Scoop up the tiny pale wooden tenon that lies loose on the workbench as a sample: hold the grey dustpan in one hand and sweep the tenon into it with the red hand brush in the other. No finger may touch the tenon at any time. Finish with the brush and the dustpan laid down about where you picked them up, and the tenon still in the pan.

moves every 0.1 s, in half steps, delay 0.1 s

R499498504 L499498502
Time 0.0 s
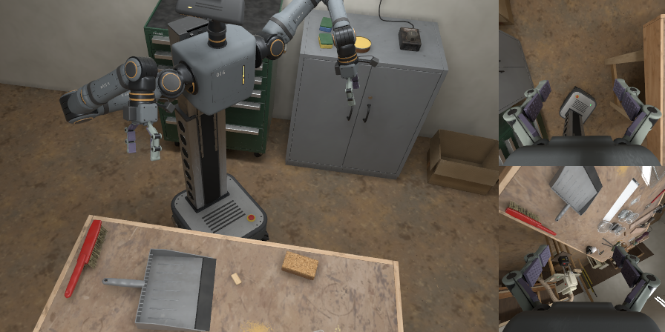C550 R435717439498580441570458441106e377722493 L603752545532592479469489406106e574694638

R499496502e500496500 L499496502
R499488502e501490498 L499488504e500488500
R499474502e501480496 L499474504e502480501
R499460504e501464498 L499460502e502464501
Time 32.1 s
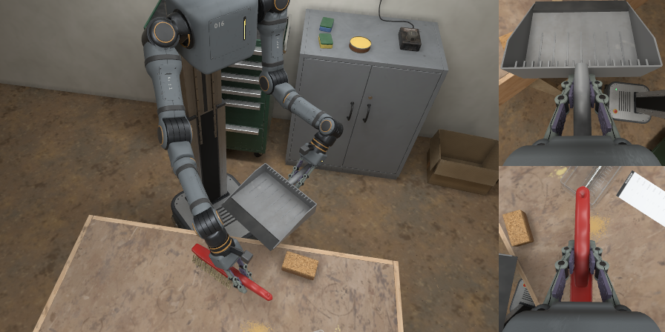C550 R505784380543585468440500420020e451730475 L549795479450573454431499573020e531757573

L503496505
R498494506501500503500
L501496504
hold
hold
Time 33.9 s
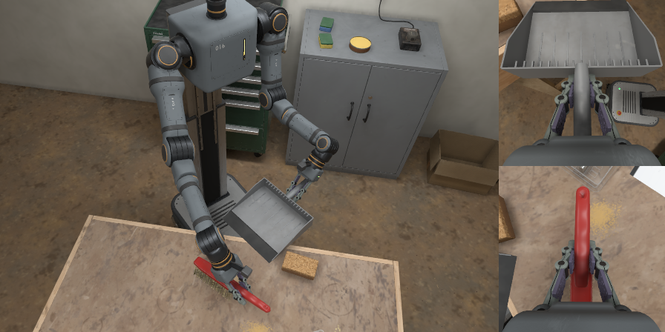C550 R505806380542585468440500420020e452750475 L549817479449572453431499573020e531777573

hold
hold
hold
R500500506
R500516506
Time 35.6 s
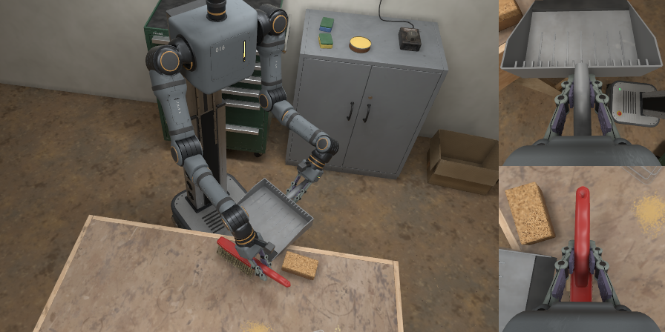C550 R523813404542585468440500420020e456768492 L549817479449572453431499573020e531779573

R545496561
R543494561500502500500
R542490558500508500500
R539490555502516501500
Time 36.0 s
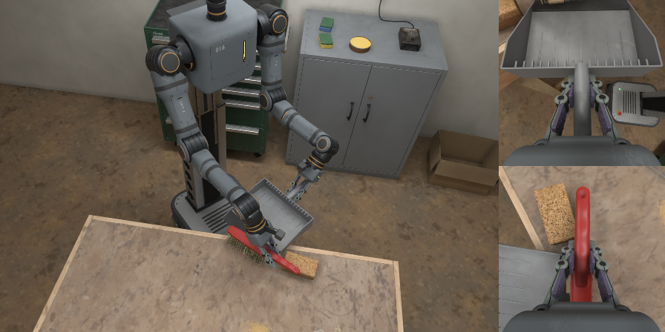C550 R531812415542585468440500420020e460771500 L549817479450572453431499573020e531779573

R537490553502522501500
R532494544502522501500
R524492535500520500500
R514480522
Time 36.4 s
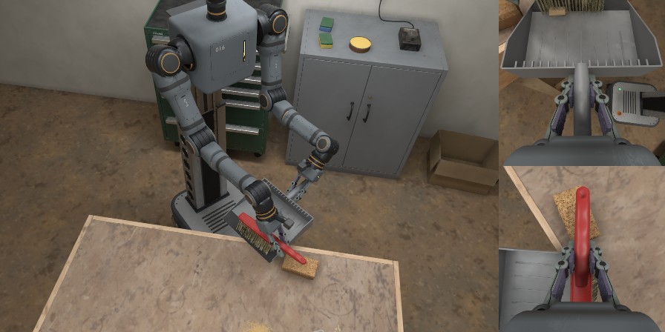C550 R537811424538585464431500427020e466773509 L549817479450572453431499572020e531779573

R500462506
R480450483
R467450461
R458458450
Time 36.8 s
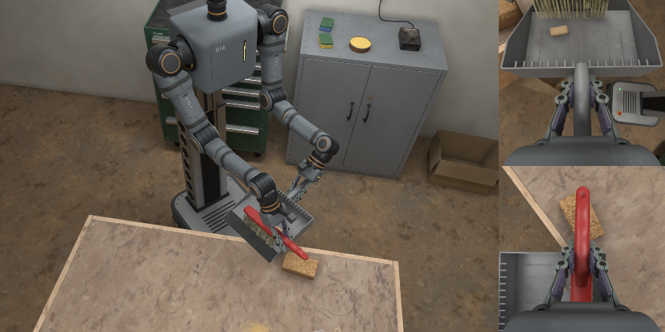C550 R538807426536585462428500431020e468773511 L549817479449572453431499573020e531779573

R461468453
R473480472
R487488489
hold
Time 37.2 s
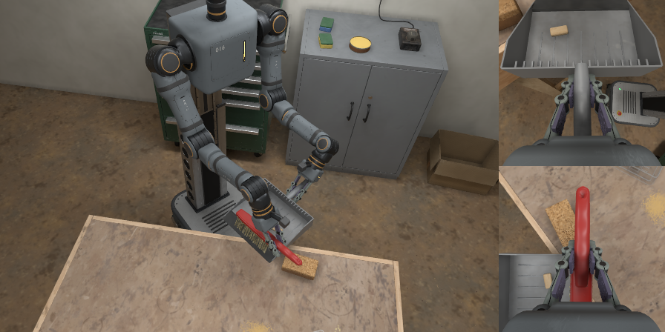C550 R532801417537585462428500431020e464771503 L549817479450572453431499573020e531779573

hold
hold
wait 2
R497498501
hold
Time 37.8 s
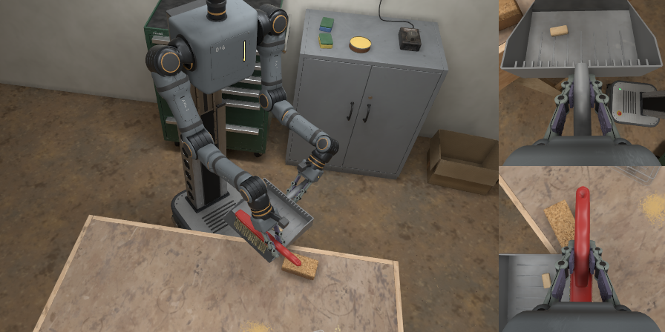C550 R532801417536585462428500431020e464771503 L549817479450572453431499573020e531779573

R497498501
hold
hold
R499492504 L499494502
R499480504e503482497 L499482502e501482496
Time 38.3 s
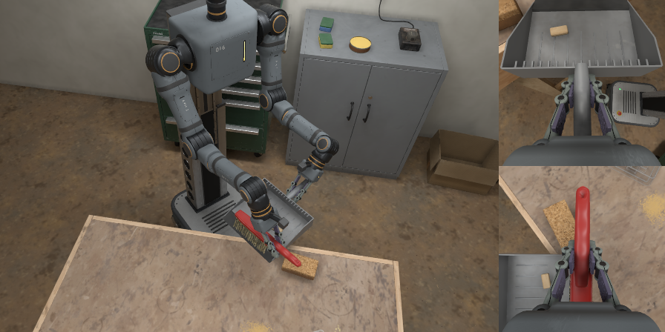C550 R532801417537585462428500431020e464771503 L549817479450572453431499573020e531779573

R499462504e503464497 L499464502e501464496
R499444502e503448497 L499444504e501450496
R499436504e504444495 L499434504e501446496
R499436504e504444495 L499434504e503448497
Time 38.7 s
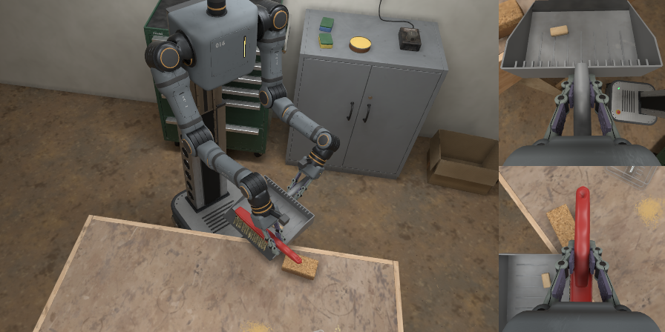C550 R532795417537585462428500431020e464767503 L549811479450573454431499572020e531774573

R499442504e503446497 L499442504e503448497
R499448502e501446496 L499448502e503448497
R499448502e501446496 L499448502e503448499
R499448504e501446496 L499448502e503448497
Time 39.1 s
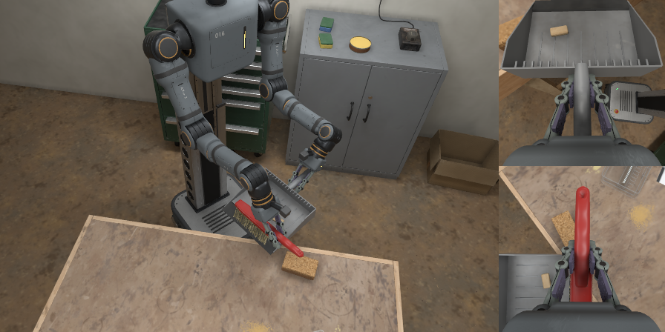C550 R532785417537585462428500431020e464758503 L549801479450573454431499573020e531765573

R497456503e501448498 L499456504e503448499
Re501464498 Le503464499
hold
R499496504
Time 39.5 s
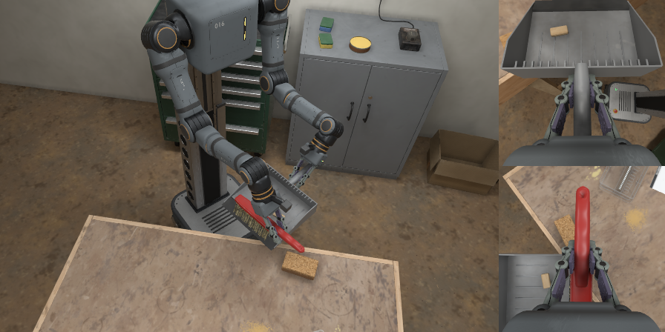C550 R531779417537585462428500431020e464750503 L549795479450573454431499572020e531757573

hold
hold
hold
R476492496 L496498513497498503500
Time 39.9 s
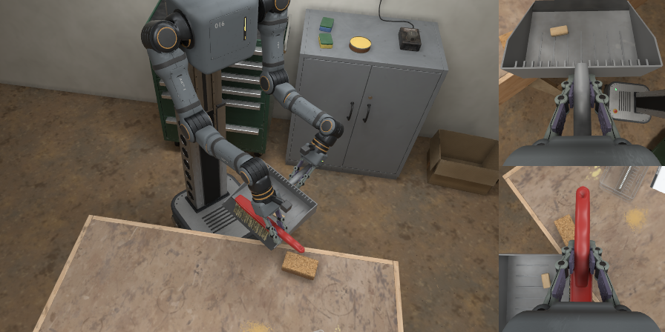C550 R532779417536585462428500431020e464749503 L549795479450573454431499573020e531757573

R451490488500502500500 L492502523494496504500
R420488480500504500500 L491504533491496508500
R401488473502506501500 L488506536489494509500
R387498473502508501500 L487508544491492508500
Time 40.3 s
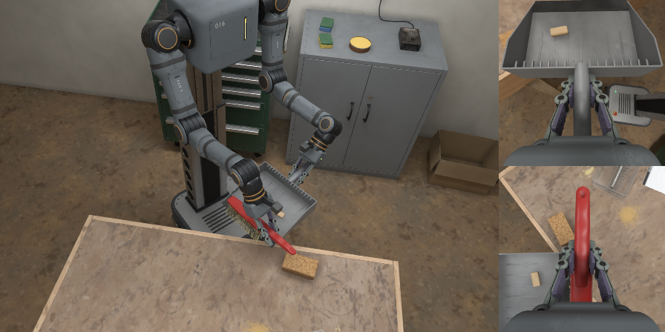C550 R523778414536585461427500432020e458750501 L548796483449570450430499571020e530758577

R384508469502510501500 L487512552494490504500
R383518471499514502500 L487514557500490500500
R384520469499516502500 L488514555503490497500
R384522469499518502500 L490514549503490497500
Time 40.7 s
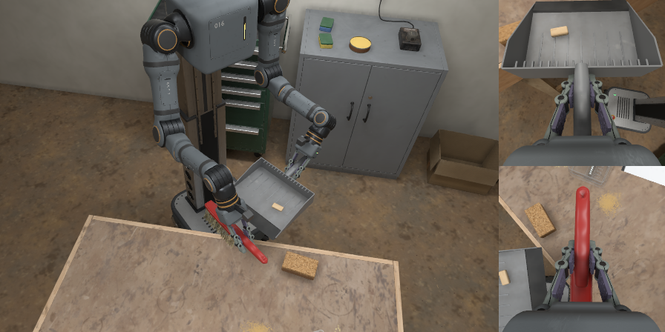C550 R503780408534585459422500437020e441751498 L546799491452569446425500567020e526760587

R384522468501520503500 L490510541503494499500
R384522468501522503500 L491508533500496500500
R384524468501524503500 L494504523500498500500
R384524469499524502500 L497502516
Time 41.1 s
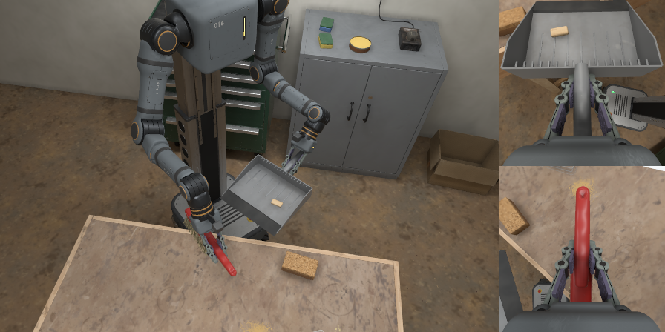C550 R483785402528585455415500447020e425749495 L544801498455571445423500563020e522761594

R383524471499526502500
R382522473500526500500
R382522473502528501500
R382522475502528501500
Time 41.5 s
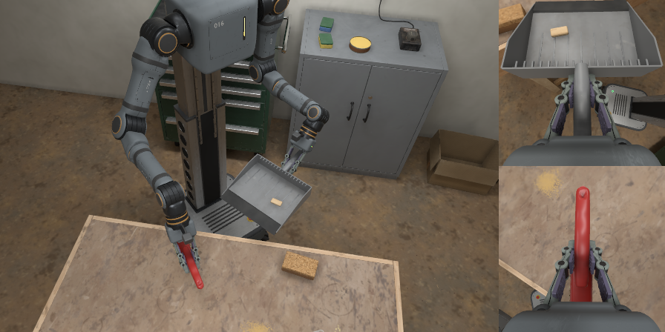C550 R463790396521585451408500461020e411744495 L544801499455571445422500563020e521761596

R383520478501528503500
R382520481499526502500
R380520485499526502500
R379520489499526502500
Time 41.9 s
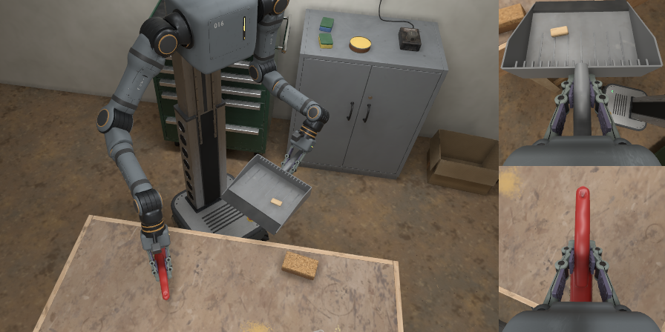C550 R442794391513585449403500476020e401737494 L544801499455571445423500563020e521761596

R380518492500526500500
R379518497502524501500
R379518504502524501500
R378516512501522503500
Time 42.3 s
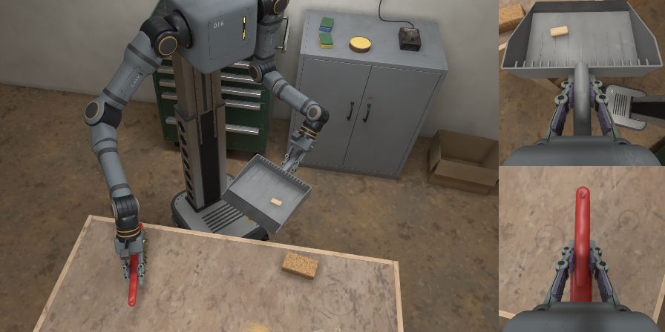C550 R421799389505585447400500491020e393731494 L544801499455571445423500563020e521761596

R380516519501520503500
R381514528501518503500
R383514535502516501500
R385514542502514501500
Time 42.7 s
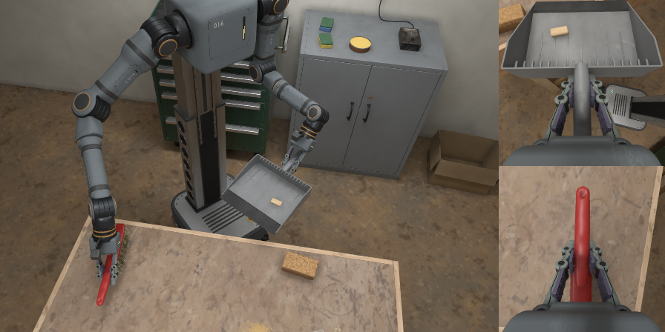C550 R400802392498585447400499503020e386724496 L544801499455571445423500563020e522761596

R388516545502510501500
R398524546502506501500
R415530541502504501500
R443536532
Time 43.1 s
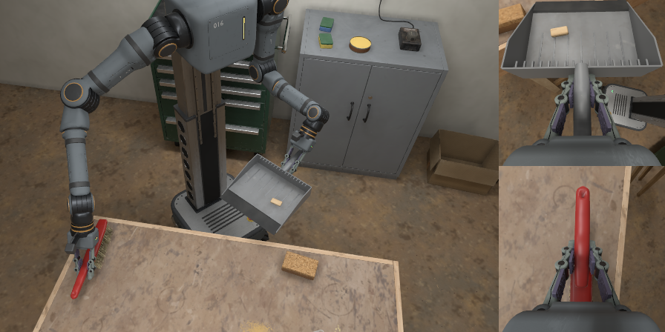C550 R381807399495585448400500509020e380715497 L544801499455571445423500563020e522761596

R470538520
R492526510
hold
hold
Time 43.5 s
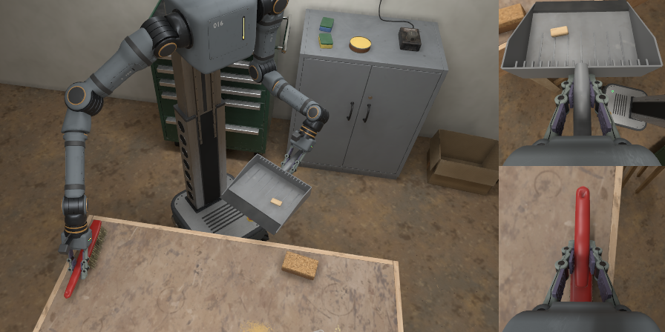C550 R375813401495585448400499509020e381720500 L544801499455571445422500563020e522761596

R501498504
hold
hold
R501496504502500501500
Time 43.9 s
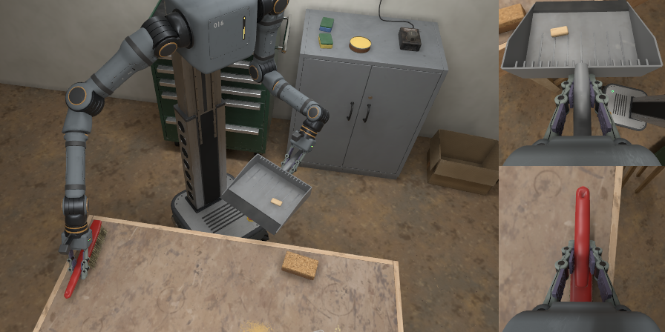C550 R375813401494585448400499509020e381720500 L544801499455571445423500563020e522761596

hold
hold
hold
R501494504502500501500
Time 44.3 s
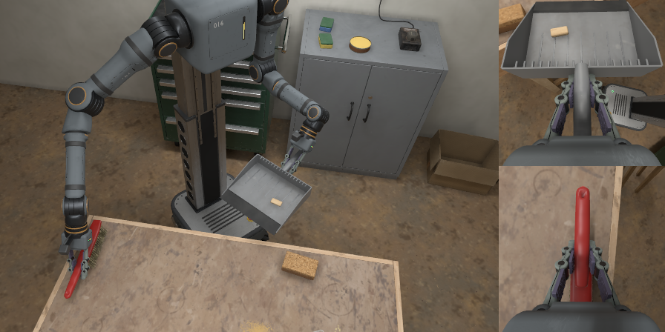C550 R376813401494585448400499509020e381720499 L544801499455571445422500563020e522761596

hold
hold
hold
R501494504500500500538
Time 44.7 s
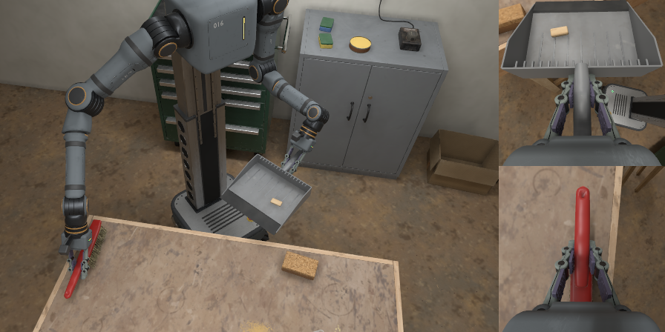C550 R375813401494586449400499509020e381720499 L544801499455571445422500563020e522761596

R501496504498500499500
hold
hold
hold
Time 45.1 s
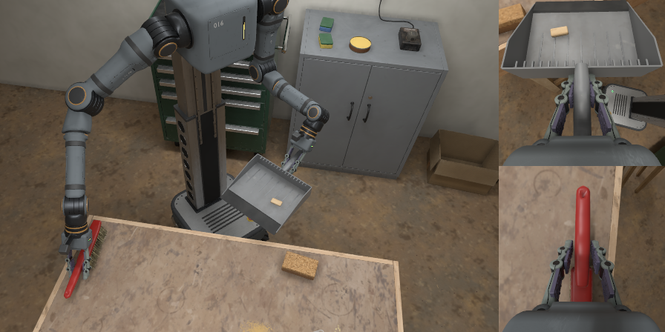C550 R375813401494585448400499509038e381720500 L544801499455571445423500563020e522761596

hold
hold
R500482494498500499500
R500460481
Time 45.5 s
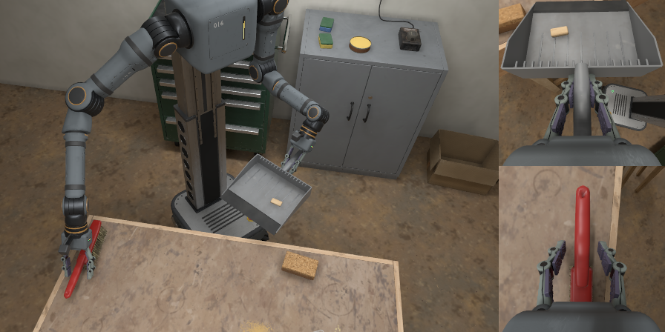C550 R375813401494585448400499509058e381720500 L544801499455571445422500563020e522761596

R503430465503502497500
R508408458511506497500
R530398466522512497500
R560404484529516495500
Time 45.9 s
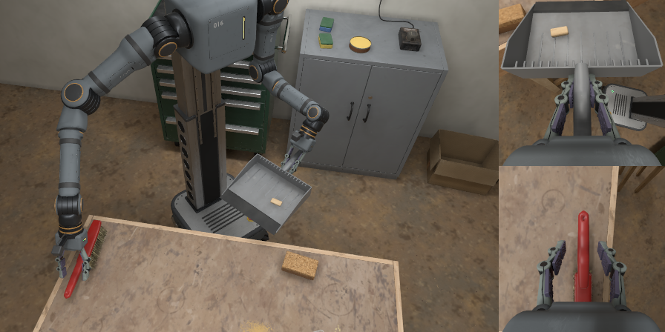C550 R376802395494587451401500511058e381715496 L544801499455571445422500563020e522761596

R592426508534518494500
R612452525534518492500
R623474535534518492500
R628488539534518492500
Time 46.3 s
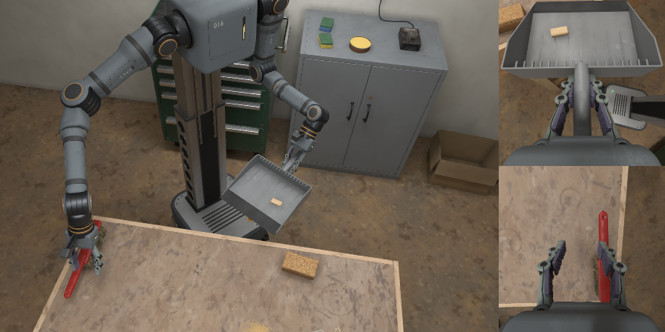C550 R391790395493595470402500522058e383711491 L544801499455571445423500563020e522761596

R630496539533518490500
R632502540531518489500
R632506540531516489500
R631506542529516489500
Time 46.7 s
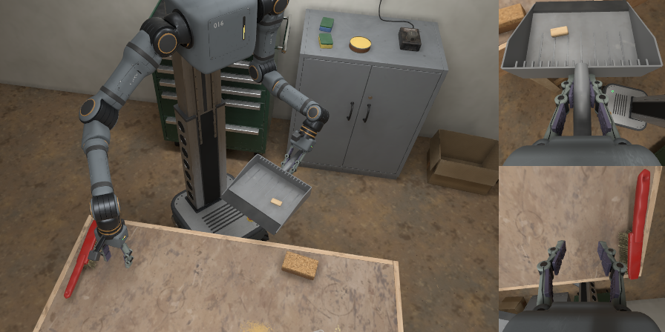C550 R413790402497599489405500532058e394724487 L544801499456571445422500563020e521761596

R630506541529516489500
R629506543527516488500
R629506543527514488500
R628506545525514487500
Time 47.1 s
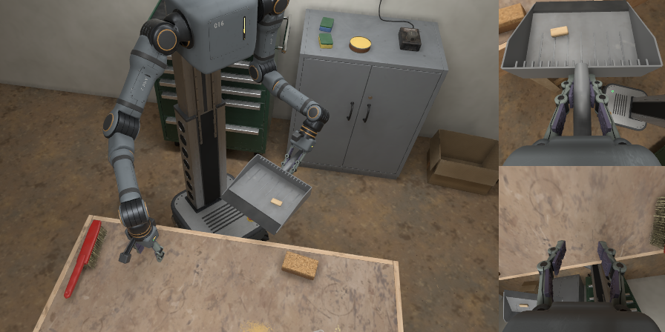C550 R436792408503600507409500541058e409733483 L544801499455571445422500563020e521761596

R627506543523512487500
R626506544523512489500
R626504544521512488500
R626504546521512488500
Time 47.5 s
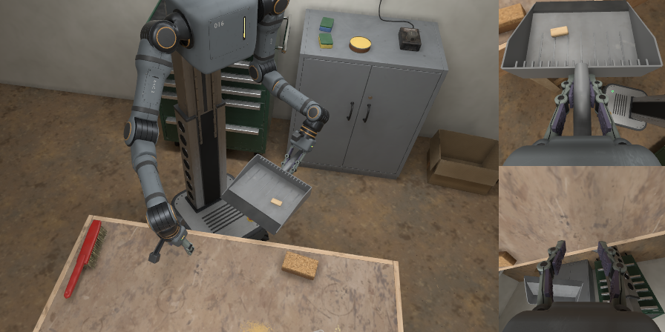C550 R458793415511597521412500548058e424737481 L544801499455571445422500563020e521761596

R625502548519512487500
R625500550517512487500
R623496554516510489500
R623490556515510488500
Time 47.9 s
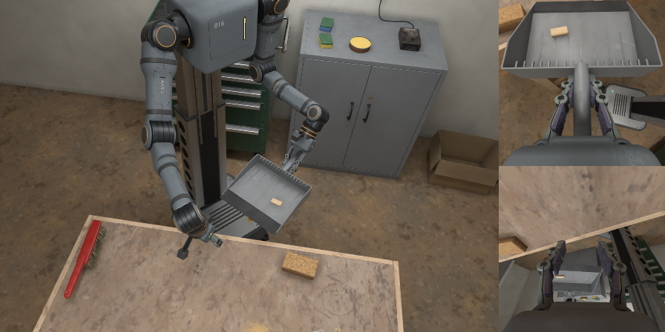C550 R480794423519593530416500554058e437739482 L544801499455571445422500563020e521761596

R619486559514508490500
R619484561512508489500
R618480563511508491500
R616480564511508491500
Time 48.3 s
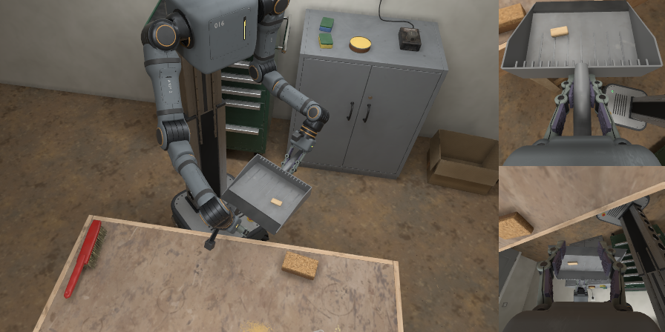C550 R501792433526589537419500559058e448741484 L544801499455571445422500563020e521761596

R616478564509506492500
R616478564509506492500
R616478562506504494500
R616478562506504494500
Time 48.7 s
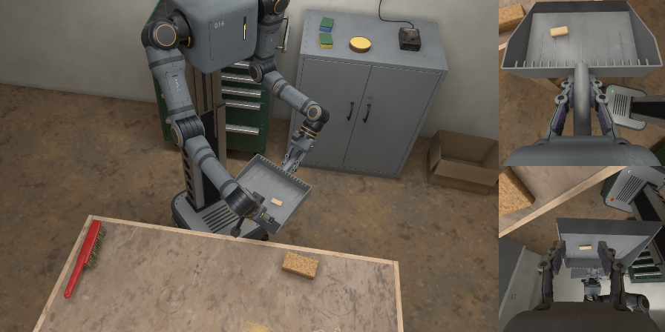C550 R521789444531586541421499562058e458742489 L544801499455571445422500563020e521761596

R612480561
R611482560
R599482552501502498500
R580486544
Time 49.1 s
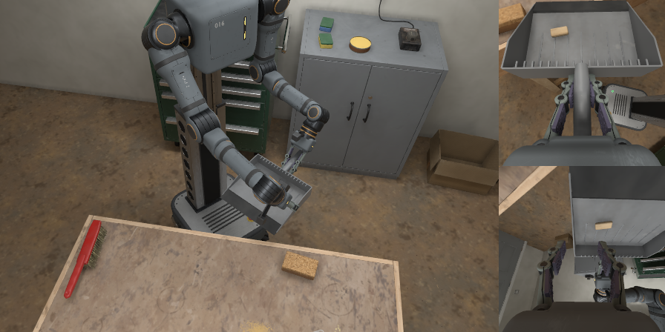C550 R541786454533584542422499563058e471740494 L544801499455571445422500563020e521761596

R552488528
R524494516
hold
hold
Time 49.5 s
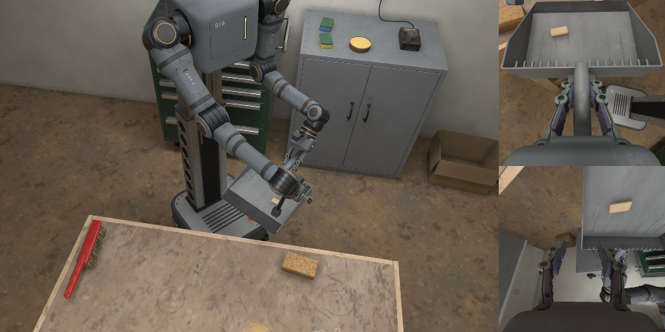C550 R551785458534584542422499563058e478737496 L545801499455571445423500563020e521761596

hold
hold
hold
R506518513501500498481
R514538522
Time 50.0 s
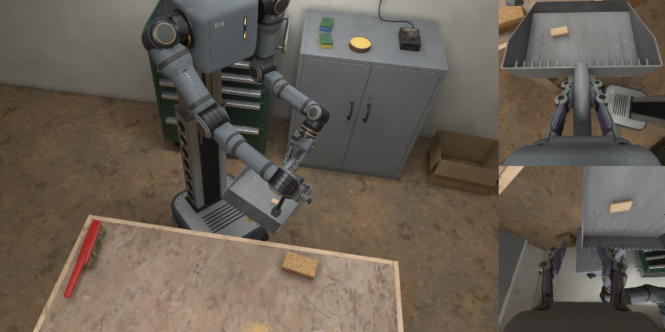C550 R550785458534584542422500563058e477737496 L544801499455571445422500563020e521761596

R521558532503500499500
R523564533
R521558532
R516544527
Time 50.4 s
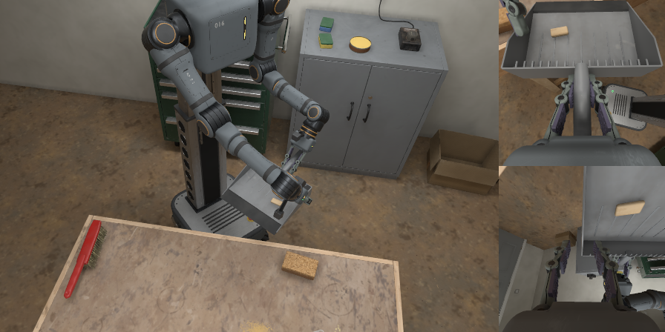C550 R554794462535583544422499563039e479737498 L544801499455571445422500563020e521761596

R509524518
hold
R499500504
hold
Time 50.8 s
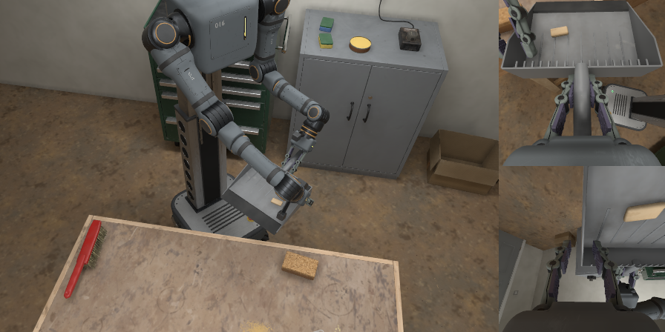C550 R556800466535583543422499563039e480737499 L544801499455571445423500563020e521761596

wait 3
R497496501
hold
hold
R497496503501500498461
hold
hold
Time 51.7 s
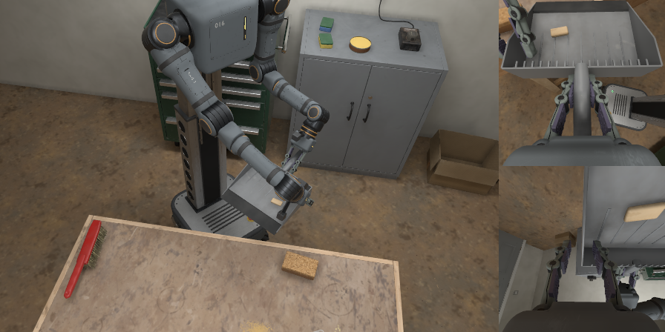C550 R556800466535583543423500563039e480737499 L544801499455571445422500563020e521761596

hold
hold
R497498501
hold
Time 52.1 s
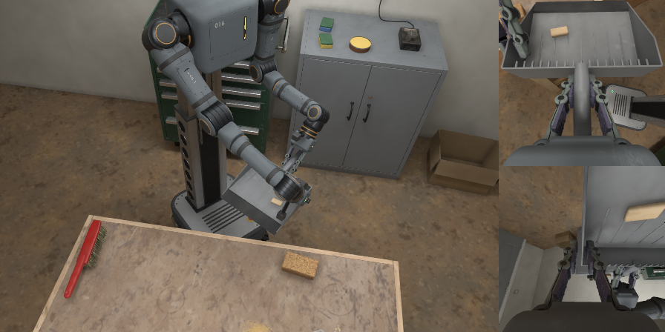C550 R556800466536583544422500563008e480737499 L544801499455571445423500563020e521761596

hold
hold
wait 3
L497498503500500500538
hold
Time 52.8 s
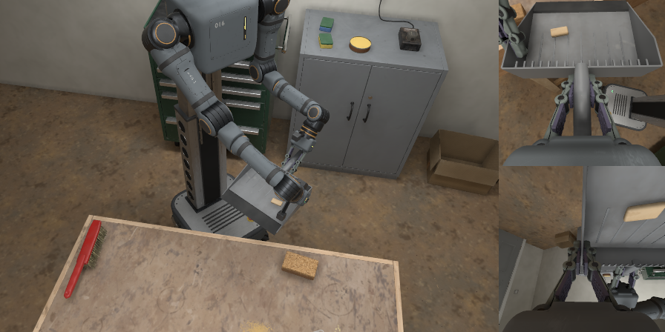C550 R556800466535583544422500563002e480737499 L544801499455571445422500563020e521761596

hold
L499498502
hold
hold
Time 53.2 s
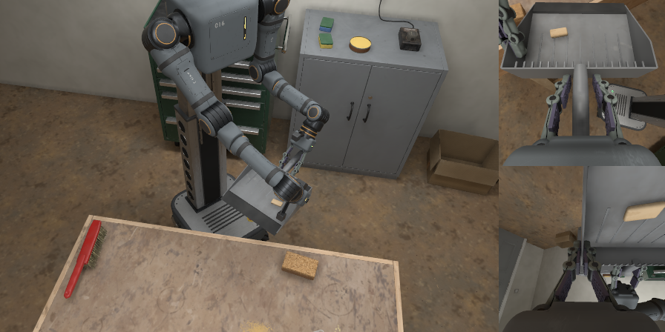C550 R556800465536583543423501563002e480737499 L544801499455571445422500563046e521761596

hold
hold
L500494506
L506486513
L512474521
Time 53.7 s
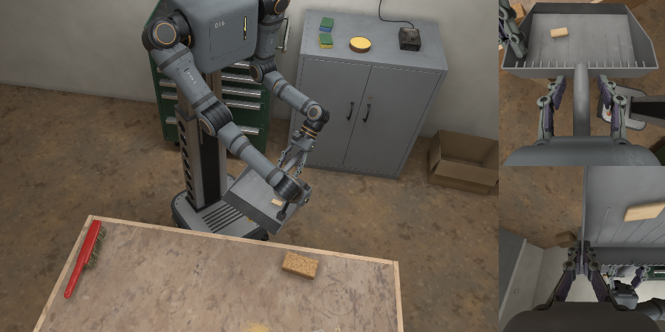C550 R556800466536583543423501563002e480737499 L545801499455571445422500563058e521761596

L519466525
L526458530
L530452531
L533446532
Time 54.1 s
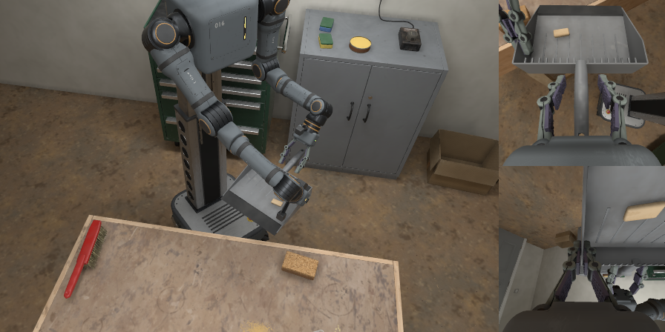C550 R556800466536583543422501563002e480737499 L548796503456571445422500563058e525761600

L536444531
R489496501499496502500 L539442528
R475498500499488504500 L543442523
R455502496496478505500 L544442519
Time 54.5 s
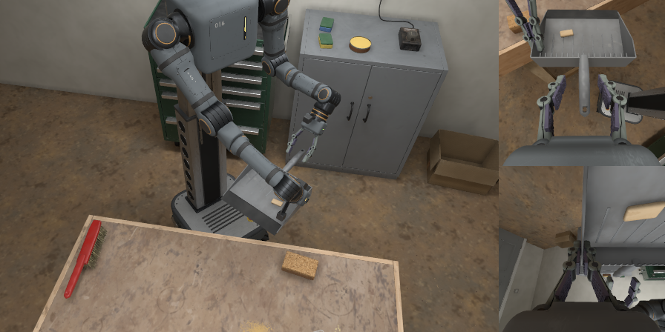C550 R556800466536583543422501563002e480737499 L554787508456571445422500563058e535760607

R439506492496470507500 L546444520
R428508489494464506500 L551448519
R420510488494460506500 L552454520
R417512485496456505500 L558460522
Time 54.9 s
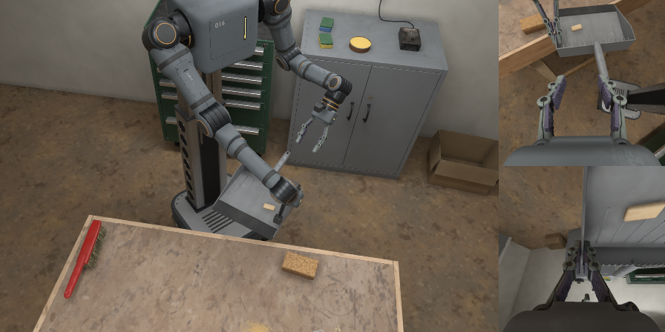C550 R548801464527585546413501550002e478738498 L563777511455571445422500563058e549756612

R415512484499456504500 L561466525
R413512482501454503500 L563474525
R412512479499456502500 L565482526
R413512477499456502500 L563492525
